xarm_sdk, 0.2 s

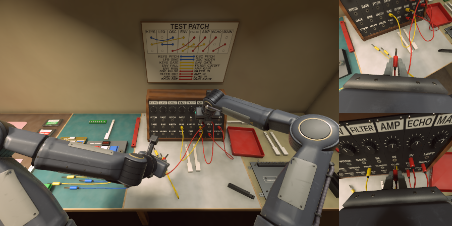R 634 -181 165, 38 0 -92, 0 -100 0, 12. L 389 30 179, 56 -32 -77, -50 -87 0, 12. Base. Head 0 42. Camera 57 0 745, 74 0 -67, 0 -100 0
right.set_servo_cartesian([634.0, -180.7, 165.4, -179.8, -22.6, 0.0])
right.set_gripper_position(94)
left.set_servo_cartesian([389.4, 30.5, 178.8, -179.8, -40.0, -30.0])
left.set_gripper_position(93)
base.move(0.0, 0.0, 0.0)
head.move(-0.1, 42.0)

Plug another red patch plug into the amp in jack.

right.set_servo_cartesian([634.1, -180.9, 165.7, -179.8, -22.6, 0.0])
right.set_gripper_position(50)
left.set_servo_cartesian([389.5, 30.4, 178.7, -179.8, -40.0, -30.0])
left.set_gripper_position(0)
base.move(0.1, 0.0, 0.0)
head.move(-0.2, 42.0)
